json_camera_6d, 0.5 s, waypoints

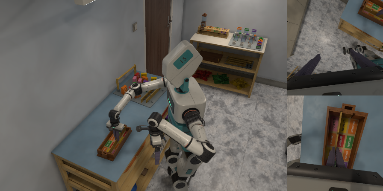R -207 341 1901, 3 79 61, -92 -22 32, 5. L 63 326 1384, 2 79 61, -15 -60 78, 128. Base. Camera 1481, -2 -79 -61
{"right": {"position": [-0.207, 0.341, 1.901], "rotation": [-0.385, 0.574, -0.723, -0.923, -0.216, 0.319], "gripper": 0.005}, "left": {"position": [0.063, 0.326, 1.384], "rotation": [-0.989, 0.109, -0.103, -0.148, -0.602, 0.785], "gripper": 0.128}, "base": [0.000, 0.000, 0.000]}

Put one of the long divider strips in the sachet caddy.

{"right": {"position": [-0.207, 0.349, 1.908], "rotation": [-0.385, 0.573, -0.723, -0.922, -0.218, 0.319], "gripper": 0.015}, "left": {"position": [0.063, 0.326, 1.384], "rotation": [-0.989, 0.109, -0.103, -0.148, -0.602, 0.785], "gripper": 0.128}, "base": [0.000, 0.000, 0.000]}
